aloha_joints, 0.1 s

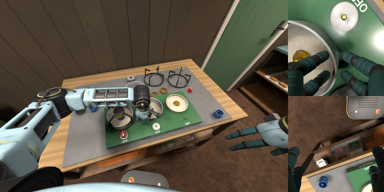R joints 94 107 -84 144 -83 97 127, 274 -349 219, -1 0 -100, 0 100 0, 112, tips 19 -66 131, 19 66 131, -19 66 131, -19 -66 131. L joints 68 28 -87 108 -118 84 -123, 416 34 72, 12 -6 -99, -91 38 -14, 19, tips 19 17 130, 19 -18 131, -19 -17 130, -19 16 130. Torso joints 735. Base. Camera 129 7 610, 63 7 -77, 11 -99 0
[1.181, 0.497, -1.520, 1.891, -2.053, 1.470, -2.141, 0.17, 0.019, 0.017, 0.130, 0.019, -0.018, 0.131, -0.019, -0.017, 0.130, -0.019, 0.016, 0.130, 1.637, 1.876, -1.468, 2.512, -1.445, 1.687, 2.214, 1.00, 0.019, -0.066, 0.131, 0.019, 0.066, 0.131, -0.019, 0.066, 0.131, -0.019, -0.066, 0.131, 0.735, 0.000, 0.000, 0.000]

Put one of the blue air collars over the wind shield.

[1.185, 0.498, -1.516, 1.895, -2.047, 1.476, -2.140, 0.18, 0.019, 0.018, 0.131, 0.019, -0.018, 0.131, -0.019, -0.018, 0.131, -0.019, 0.018, 0.131, 1.637, 1.876, -1.469, 2.512, -1.446, 1.687, 2.214, 1.00, 0.019, -0.066, 0.131, 0.019, 0.066, 0.131, -0.019, 0.066, 0.131, -0.019, -0.066, 0.131, 0.735, 0.000, 0.000, 0.000]
